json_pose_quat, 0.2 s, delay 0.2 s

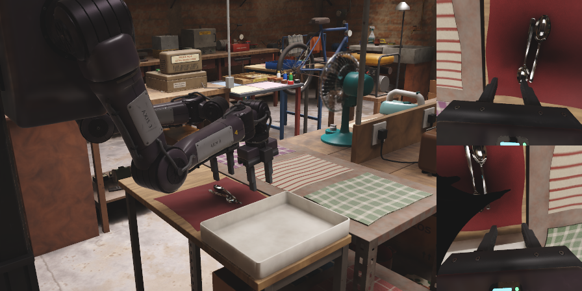R 550 -99 68, 11 0 -99, 99 0 11, 50. L 539 62 50, 10 -1 -100, -100 1 -10, 47. Base. Camera -176 -902 526, 56 77 -30, 80 -59 -3
{"right": {"position": [0.550, -0.099, 0.068], "rotation": [0.042, 0.707, 0.705, 0.039], "gripper": 0.050}, "left": {"position": [0.539, 0.062, 0.050], "rotation": [0.030, -0.702, 0.711, -0.037], "gripper": 0.047}, "base": [0.000, 0.000, 0.000]}

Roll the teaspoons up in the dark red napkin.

{"right": {"position": [0.556, -0.081, 0.046], "rotation": [0.018, 0.708, 0.705, 0.018], "gripper": 0.048}, "left": {"position": [0.558, 0.081, 0.046], "rotation": [0.021, -0.702, 0.711, -0.026], "gripper": 0.048}}
